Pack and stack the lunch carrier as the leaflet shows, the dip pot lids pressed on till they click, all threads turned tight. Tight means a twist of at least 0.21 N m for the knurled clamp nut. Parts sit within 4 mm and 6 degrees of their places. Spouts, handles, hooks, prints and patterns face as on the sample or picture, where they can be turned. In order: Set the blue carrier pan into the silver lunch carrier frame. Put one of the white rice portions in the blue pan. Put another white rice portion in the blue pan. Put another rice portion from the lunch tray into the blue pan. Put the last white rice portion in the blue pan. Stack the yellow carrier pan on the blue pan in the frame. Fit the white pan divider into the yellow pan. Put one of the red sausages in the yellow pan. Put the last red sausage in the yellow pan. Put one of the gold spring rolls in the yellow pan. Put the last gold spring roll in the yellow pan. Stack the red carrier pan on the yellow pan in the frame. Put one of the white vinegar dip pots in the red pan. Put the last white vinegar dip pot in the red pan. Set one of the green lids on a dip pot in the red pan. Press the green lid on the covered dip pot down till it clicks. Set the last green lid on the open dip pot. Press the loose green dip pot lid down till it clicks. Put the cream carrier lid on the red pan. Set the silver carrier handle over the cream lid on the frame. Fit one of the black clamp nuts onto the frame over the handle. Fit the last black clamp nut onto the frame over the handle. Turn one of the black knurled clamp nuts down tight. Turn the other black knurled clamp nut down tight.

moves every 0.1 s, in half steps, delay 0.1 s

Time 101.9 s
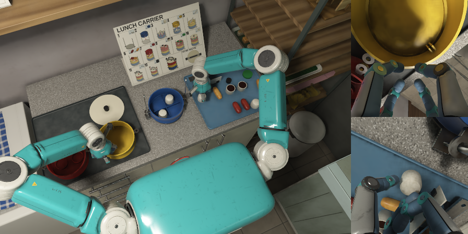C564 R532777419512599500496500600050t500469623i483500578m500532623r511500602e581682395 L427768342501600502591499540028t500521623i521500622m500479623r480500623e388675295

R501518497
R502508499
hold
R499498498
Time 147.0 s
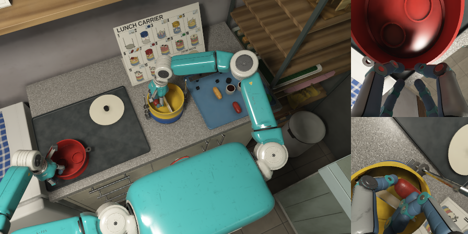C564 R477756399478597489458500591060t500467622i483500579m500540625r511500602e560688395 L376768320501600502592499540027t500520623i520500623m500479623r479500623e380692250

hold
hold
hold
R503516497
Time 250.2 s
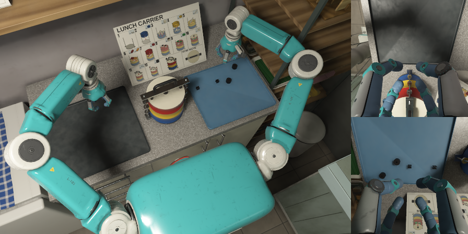C564 R556732439501600500406501535034t500477623i524500623m500524623r477500623e608680389 L427720377500600500406500535033t500523623i523500623m500476623r477500624e405663309

R546590521
R534594515500500500500e515536508
R524598509e507532508
R514600506e502534512
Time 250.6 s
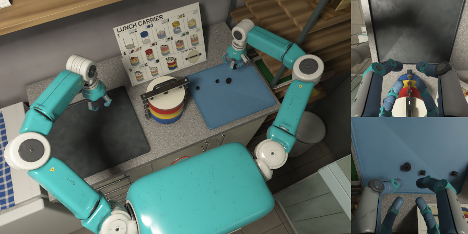C564 R565752444500600500406500535034t500477623i524500623m500524623r477500623e613689390 L427720377500600500406500535033t500523623i523500623m500476623r477500624e405662309

R507596502
R504572499
R502546499
R500522500
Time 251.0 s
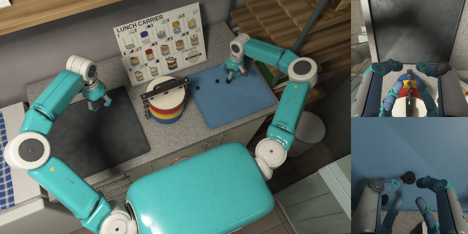C564 R567771445500600500406500535034t500477623i524500623m500524623r477500623e613696392 L427720378500600500406500535033t500523623i523500623m500476623r477500624e405662309

R499508498
hold
hold
hold
R501508497
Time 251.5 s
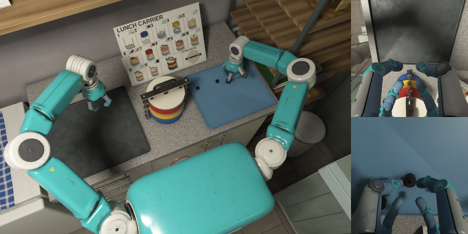C564 R567774445500600500406500535034t500477623i524500623m500524623r477500623e613698393 L427720377500600500406500535033t500523623i523500623m500476623r477500624e405662309

R501522496
R501532496
R500532500
R500526500
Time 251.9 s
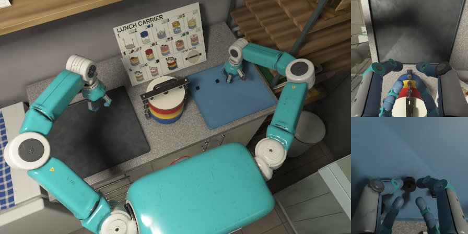C564 R567778445500600500406500535034t500477623i524500623m500524623r477500623e613700393 L427720377500600500406500535033t500523623i523500623m500476623r477500624e405662309

R501516497
R501506497
R501500497
hold
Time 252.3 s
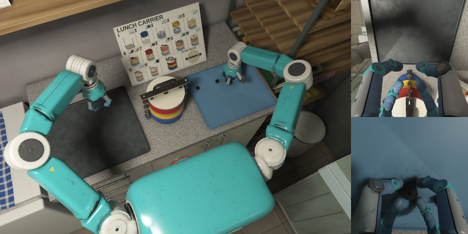C564 R567783445500600500406500535034t500477623i524500623m500524623r477500623e612702394 L427720377500600500406500535033t500523623i523500623m500476623r477500624e405662309

hold
Rt500505500i495500500m500495500r505500500
hold
Rt500505500i495500500m500495500r505500500
Rt500505500i495500500m500495500r505500500
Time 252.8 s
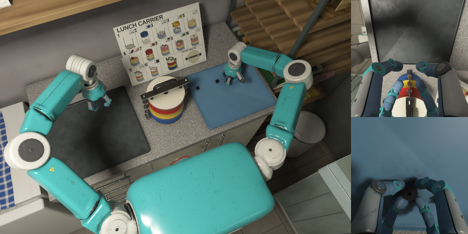C564 R567783445500600500406500535028t500480623i521500623m500521623r479500623e612702394 L427720377500600500406500535033t500523623i523500623m500476623r477500624e405662309

Rt500501500i494500500m500499500r501500500
Rt500508496i488500494m500488494r512500494
Rt500516490i477500486m500477486r523500486
Rt500522486i470500478m500469479r531500479
R499486498i471500480m500471481
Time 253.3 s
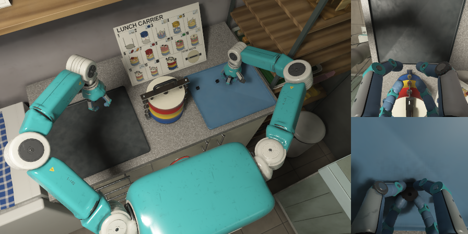C564 R567783445500600500406500535021t500483623i517500623m500518622r482500622e612702394 L427720378500600500406500535033t500523623i523500623m500476623r477500624e405662309

R499462498r529500481e501480496
R499434498t500520488e503466491
R499410498m500471481
R499396498
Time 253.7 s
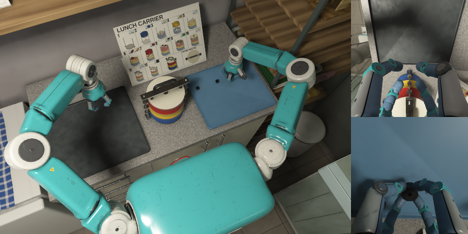C564 R567773445500600500406500535021t500484622i517500622m500518622r483500622e613698393 L427720378500600500406500534033t500523623i523500623m500476623r477500624e405662309

R497392497
R489394493
R479396488e491460490
R470400484e483460493
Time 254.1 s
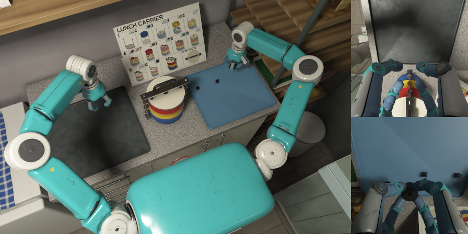C564 R565750444500600500406500535021t500484622i517500622m500518622r483500622e614690390 L427720377500600500406500535033t500523623i523500623m500476623r477500624e405662309

R460404479e477462494
R450412474e472464496
R440420468
R430432463
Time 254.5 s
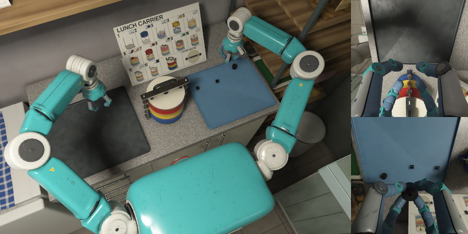C564 R555730439500600500406500535021t500484622i517500622m500518622r483500622e609681389 L427720377500600500406500535033t500523623i523500623m500476623r477500624e405662309

R421444460
R415458457
R410468454e442476503
R408478453e439476500
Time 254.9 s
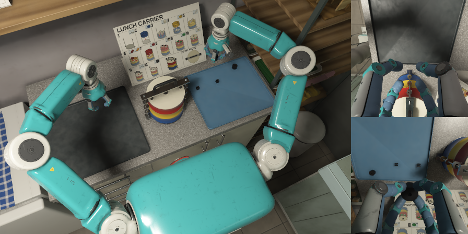C564 R538720430500600500406500535021t500484622i517500622m500518622r483500622e599676389 L427720378500600500406500535033t500523623i523500623m500476623r477500624e405662309

R407486451e437482501
R408492453501500502500e435488501
R408494453e433490500
R407496451e428492497
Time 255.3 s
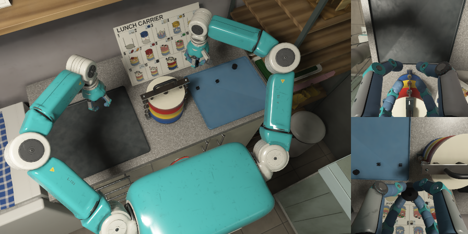C564 R517718420500600500406500535021t500484622i517500622m500518622r483500622e585672390 L427720377500600500406500535033t500523623i523500623m500476623r477500624e405663309

R405498452e423494495
R405498452e422498491
R407498451e418500486
R408502453e417504482
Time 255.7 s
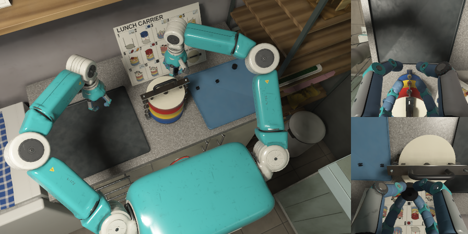C564 R497718409500600500406500535021t500484622i517500622m500518622r483500622e568670388 L427720378500600500406500535033t500523623i523500623m500476623r477500624e405662309

R408504453e415508476
R409506451e414512472
R410510453e415518468
R423516461e426520471
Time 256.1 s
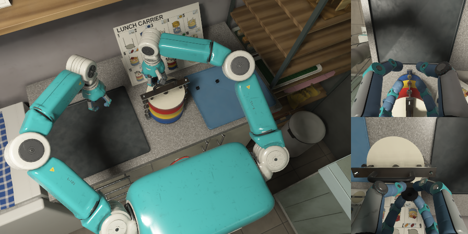C564 R476720399500600500406500535021t500484622i517500622m500518622r483500622e549672383 L427720377500600500406500535033t500523623i523500623m500476623r477500624e405663309

R449522472
R474520485
R492514494
R499506498
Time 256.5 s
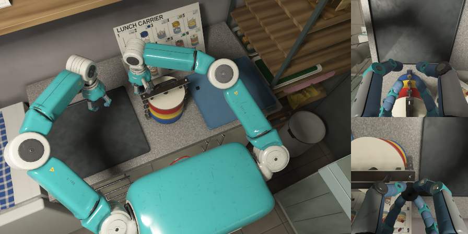C564 R466724394500600500406500535021t500484622i517500622m500518622r483500622e538676379 L427720378500600500406500535033t500523623i523500623m500476623r477500624e405662309

Rm499471482
Rm499471482
Rm499471482
Rm499471482
R501506497m499471482
R503524497m499471482
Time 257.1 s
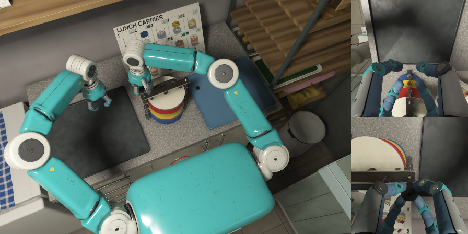C564 R466725394500600500406500535021t500484622i517500622m500518622r483500622e537676379 L427720377500600500406500535033t500523623i523500623m500476623r477500624e405662309

R504534499m499471482
R502532499m499471482
R501524497m498471482
R501516497m498471482
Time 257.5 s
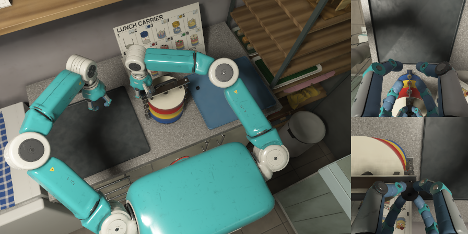C564 R467733394500600500406500535021t500484622i517500622m500518622r483500622e538679381 L427720378500600500406500535033t500523623i523500623m500476623r477500624e405662309

R502508499m498471482r529501481
Rm498471482r529501481
R499500498m498471482r529501481
R499498498m498471482r529501481
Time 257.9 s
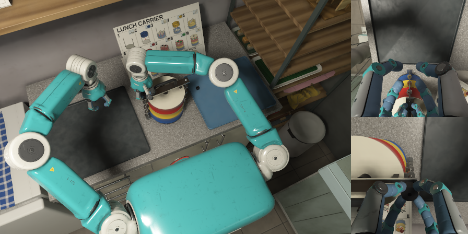C564 R467735394500600500406500535021t500484622i517500622m500518622r483500622e539680382 L427720377500600500406500535033t500523623i523500623m500476623r477500624e405662309

Rm498471482r529501481
R501500497m498471482r529501481
R499504498m498471482r529501481
R500506500500508500500m498471481
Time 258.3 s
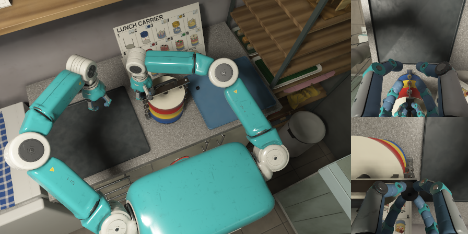C564 R467735394500600500406500535021t500484622i517500622m500518622r483500622e539680382 L427720377500600500406500535033t500523623i523500623m500476623r477500624e405662309

R500502500500524500500i471501481m498471482r529501481e498494494
R500498500501550502500m498471482r529501481
R500498500501580502500m498471482r529501481
R500498500500602500500m498471482r529501481e496486489
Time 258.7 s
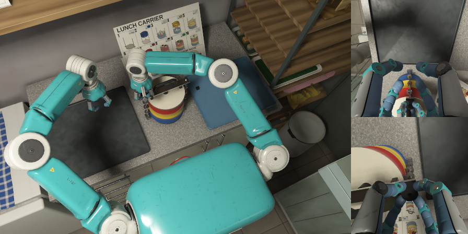C564 R467736394500600500419500559021t500484622i517500622m500518622r483500622e538679381 L427720377500600500406500535033t500523623i523500623m500476623r477500624e405662309

R500498500500608500500i471501480m498471481r529501481
R500498500501608502500i471501480m498471481r529501481e495482485
R500498500501608502500i471501481m498471482r529501481
R500498500500608500500m498471482r529501481
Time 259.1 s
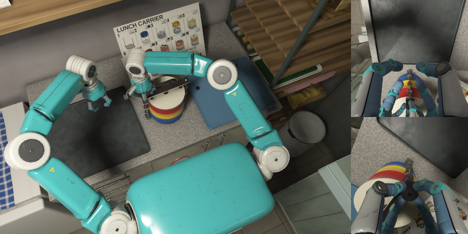C564 R466736394500600500486500599021t500484622i517500622m500518622r483500622e538676379 L427720377500600500406500534033t500523623i523500623m500476623r477500624e405663309

R500496500498608501500i471501480m498471481r529501481e493486485
R502496499501598502500i471501480m498471481r529501481
R502496499501580502500i471501480m498471481
R502496499500554500500i471501480m498471481r529501481e501502502
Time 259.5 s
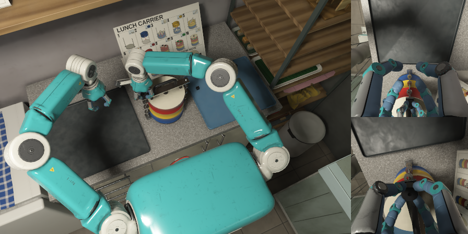C564 R466736394500600500558500581021t500484622i517500622m500518622r483500622e536673375 L427720377500600500406500535033t500523623i523500623m500476623r477500624e405662309

R502496499500524500500i471501480m498471481r529501481
Ri471501480m498471481r529501481
Ri471501480m498471481
Ri471501480m498471481r529501481
Rt500511495i484500492m499484492r516500492
Rt500501500i499500500m500499500r501500500
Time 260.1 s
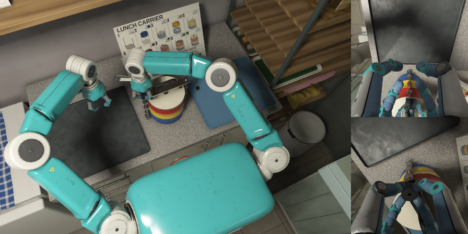C564 R466736394500600500571500570021t500484622i517500622m500518622r483500622e537673376 L427720377500600500406500535033t500523623i523500623m500476623r477500624e405662309

R502494499t500499500i501500500m500501500r499500500
Rt500498500i502500500m500502500r498500500
R502484499t500497499i503500499m500503499r497500499
R504462499
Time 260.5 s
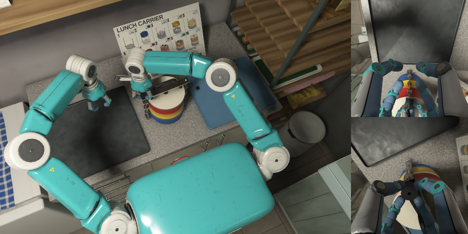C564 R466736394500600500571500571026t500480623i520500623m500520623r480500623e537673376 L427720377500600500406500535033t500523623i523500623m500476623r477500624e405662309

R517442507 L511492503
R538430520500496500500t500498500i502500500m500502500r498500500 L530484509
R562440537500492500500i502500501m500501501r499500501 L558480524
R581468550500492500500t500498501m500501501r499500501e568476523 L583484537501500502500
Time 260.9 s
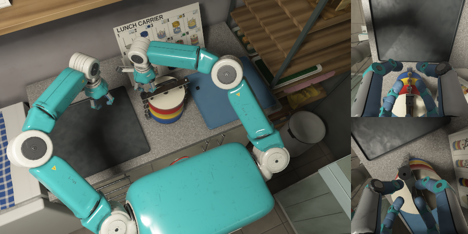C564 R472723398500600500569500572031t500478622i522500622m500522622r478500622e540669376 L431718379501600500406500534033t500523623i523500623m500476623r477500624e407662310

R589490556500490500500e573482527 L595492544
R591498558500490500500e576492529 L599498543
R591498556500490500500e573498527 L598508541
R591498556499490498500e570502522 L597520541
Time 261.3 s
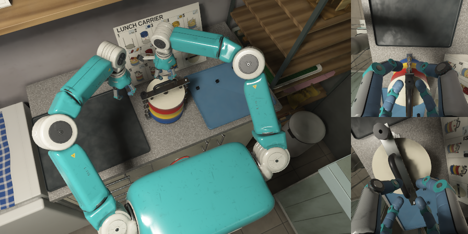C564 R491721411499600500564500577033t500477623i523500623m500523623r477500623e557665381 L452717389500600500406500535033t500523623i523500623m500476623r477500624e420661322

R591498556499490498500e567504519 L578530535
R591498558500490500500e566508517 L546538519
R589498556502490499500e563510514 L519532507
R588498554502490499500e559512513 L506518500
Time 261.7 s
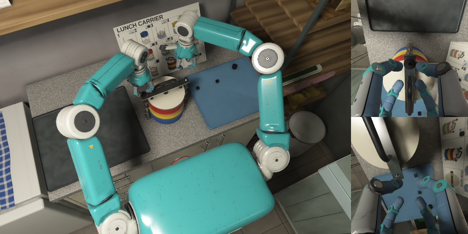C564 R511721424499600500558501581033t500477623i523500623m500523623r477500623e572666386 L466725395500600500406500535033t500523623i523500623m500476623r477500624e433666331

R591496556500490500500e554514511 L501506497
R591498558499490498500e547518510
R591500556499490498500e543518510 L499498498
R589498556500490500500e540518507
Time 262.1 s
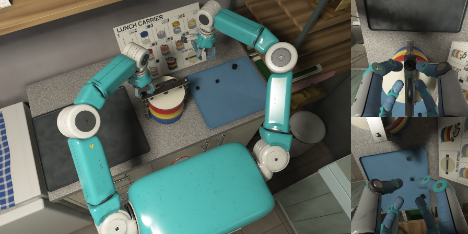C564 R530721437500600500551500586033t500477623i523500623m500523623r477500623e584669388 L467727396500600500406500534033t500523623i523500623m500476623r477500624e433667332

R591504556502490499500e534520508
R591510556502490499500e528522510
R586518555500490500500
R584530554500490500500
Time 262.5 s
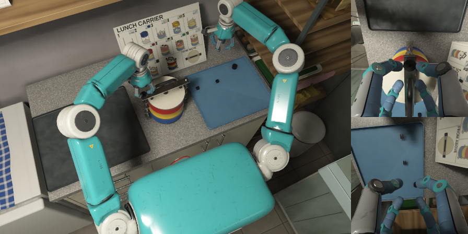C564 R550723450500600500545500589033t500477623i523500623m500523623r477500623e592674390 L466727396500600500406500534033t500523623i523500623m500476623r477500624e433667332

R581544550502490499500
R575554546501492497500
R565566541499494498500
R554578533500494500500
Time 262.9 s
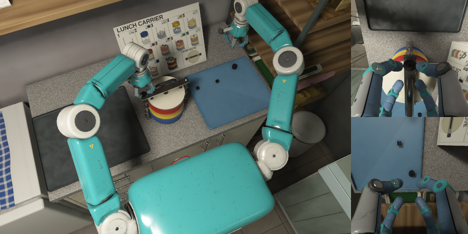C564 R567734461500600500539500592033t500477623i523500623m500523623r477500623e596682394 L466727396500600500406500534033t500523623i523500623m500476623r477500624e433667332

R542590527502494499500e509544514
R533596519502496499500e506542513
R520598511
R512598505500498500500
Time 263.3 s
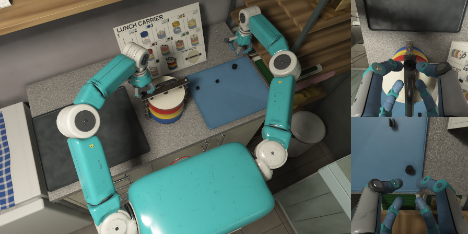C564 R575755467500600500535500594033t500477623i523500623m500523623r477500623e597693397 L466727396500600500406500534033t500523623i523500623m500476623r477500624e433666332

R507584502
R504560501
R501534497
R499514498
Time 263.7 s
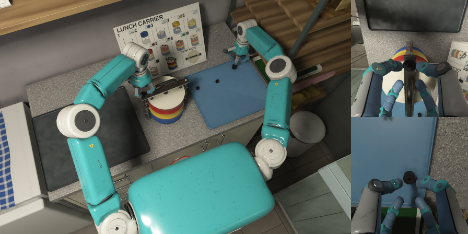C564 R576772467500600500535500594033t500477623i523500623m500523623r477500623e598702399 L466727396500600500406500534033t500523623i523500623m500476623r477500624e433666332

R499504498
hold
hold
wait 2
R499508498
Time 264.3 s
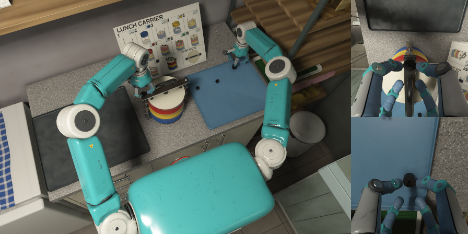C564 R576774467500600500535500594033t500477623i523500623m500523623r477500623e598704399 L466727396500600500406500534033t500523623i523500623m500476623r477500624e433666332

R497522499
R499530498
R501532497
R499526498e494510500
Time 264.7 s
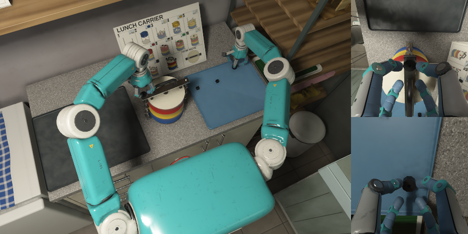C564 R576778467500600500535500594033t500477623i523500623m500523623r477500623e597706400 L466727396500600500406500534033t500523623i523500623m500476623r477500624e433666332

R499518498
R499506498
hold
hold
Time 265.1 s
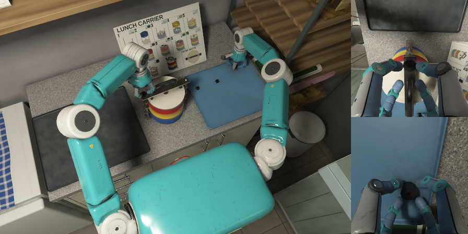C564 R576783467500600500535500594033t500477623i523500623m500523623r477500623e596708400 L466727396500600500406500535033t500523623i523500623m500476623r477500624e433667332

hold
Rt500505500i495500500m500496500r504500500
Rt500506500m500495500r505500500
Rt500506500i494500500m500495500r505500500
